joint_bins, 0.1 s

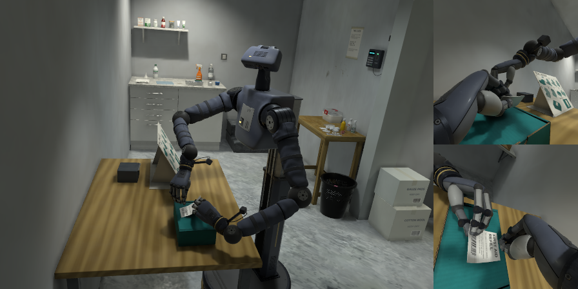R joints 69 7 -99 89 41 -45 51, 470 166 128, -1 11 -99, 63 77 8, 0, tips 14 44 123, 21 51 126, 4 49 125, -12 51 122, -28 53 109. L joints -6 39 -15 80 -27 68 99, 404 208 131, 2 -95 -30, -66 21 -72, 0, tips 16 -41 124, 21 -53 125, 4 -51 125, -13 -49 121, -27 -50 110. Torso joints 781. Base. Camera 849 1390 861, -37 -87 -34, -93 36 8

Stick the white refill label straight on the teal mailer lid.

126 126 127 124 126 129 128 0 128 128 128 128 128 128 128 128 128 128 128 128 128 128 128 126 128 129 129 125 126 133 0 128 128 128 128 128 128 128 128 128 128 128 128 128 128 128 128 128 128 128
